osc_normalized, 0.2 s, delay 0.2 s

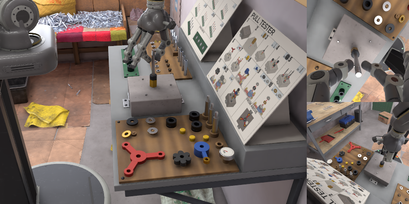R 505 -53 190, -7 -7 -100, -93 -34 9, 16, tips 0 -21 176, 30 104 173, 0 18 178, -30 97 176. Camera 220 -1124 716, 22 81 -55, 97 -26 0

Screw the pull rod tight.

[0.002, 0.002, -0.029, 0.007, -0.007, 0.667, 0.52, 0.000, 0.000, 0.000, 0.000, 0.033, -0.030, 0.000, 0.000, 0.000, 0.000, 0.052, -0.042]
